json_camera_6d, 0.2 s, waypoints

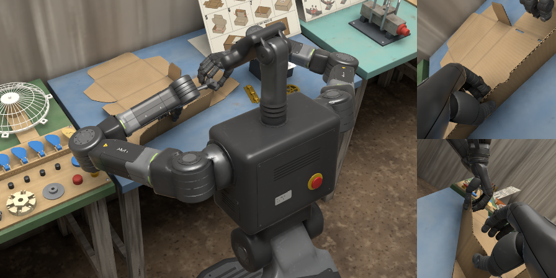R 9 -177 1813, -48 82 31, -64 -8 -76, 38, tips 16 20 124, 21 73 125, 4 73 125, -12 73 122, -28 75 109. L -113 -67 1730, -4 71 70, 49 62 -61, 0, tips 19 -43 123, 22 -56 125, 4 -53 124, -12 -50 121, -27 -51 109. Base. Camera 1211, 3 -72 -69
{"right": {"position": [0.009, -0.177, 1.813], "rotation": [0.600, 0.565, -0.566, -0.642, -0.082, -0.762], "gripper": 0.038, "thumb": [0.016, 0.020, 0.124], "index": [0.021, 0.073, 0.125], "middle": [0.004, 0.073, 0.125], "ring": [-0.012, 0.073, 0.122], "little": [-0.028, 0.075, 0.109]}, "left": {"position": [-0.113, -0.067, 1.730], "rotation": [0.868, -0.323, 0.377, 0.495, 0.623, -0.605], "gripper": 0.000, "thumb": [0.019, -0.043, 0.123], "index": [0.022, -0.056, 0.125], "middle": [0.004, -0.053, 0.124], "ring": [-0.012, -0.050, 0.121], "little": [-0.027, -0.051, 0.109]}, "base": [0.000, 0.000, 0.000]}

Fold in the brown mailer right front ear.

{"right": {"position": [-0.014, -0.170, 1.806], "rotation": [0.603, 0.557, -0.571, -0.676, -0.023, -0.736], "gripper": 0.036, "thumb": [0.014, 0.021, 0.124], "index": [0.021, 0.073, 0.125], "middle": [0.004, 0.072, 0.125], "ring": [-0.012, 0.073, 0.122], "little": [-0.027, 0.075, 0.109]}, "left": {"position": [-0.112, -0.061, 1.734], "rotation": [0.868, -0.323, 0.377, 0.495, 0.616, -0.613], "gripper": 0.000, "thumb": [0.017, -0.071, 0.108], "index": [0.020, -0.038, 0.118], "middle": [0.004, -0.046, 0.120], "ring": [-0.012, -0.048, 0.120], "little": [-0.027, -0.051, 0.109]}, "base": [0.000, 0.000, 0.000]}
